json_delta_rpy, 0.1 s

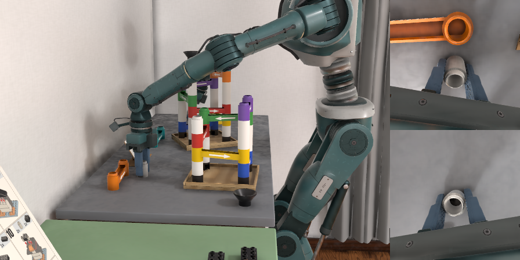R 534 -575 21, 34 0 -94, 0 -100 0, 31. L 565 285 20, 0 0 -100, -26 -96 0, 31. Base. Camera 217 1796 486, 12 -97 -22, -99 -12 -1

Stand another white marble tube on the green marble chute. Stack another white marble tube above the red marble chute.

{"right": {"position": {"x": 0.1, "y": -0.1, "z": 4.6}, "grip": 0.00}, "left": {"position": {"x": 0.0, "y": 0.0, "z": 4.5}, "grip": 0.01}}
